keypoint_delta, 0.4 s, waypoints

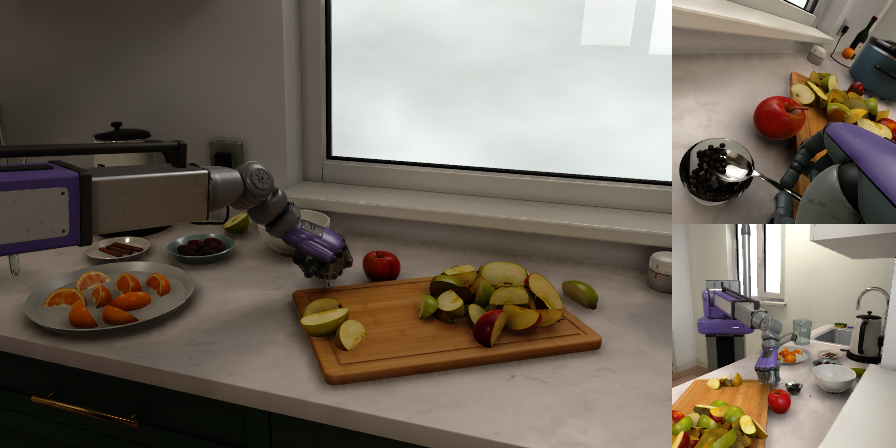R -18 450 1032, 7 97 22, 100 -5 -7, 0, tips 18 38 103, 20 55 103, 7 32 70, -8 28 64, -17 31 57. Camera 470, 0 32 95, 100 0 0

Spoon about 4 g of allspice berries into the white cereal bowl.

R500478478498484546498485545t501505497i501496497m500500501r499500498l501500501
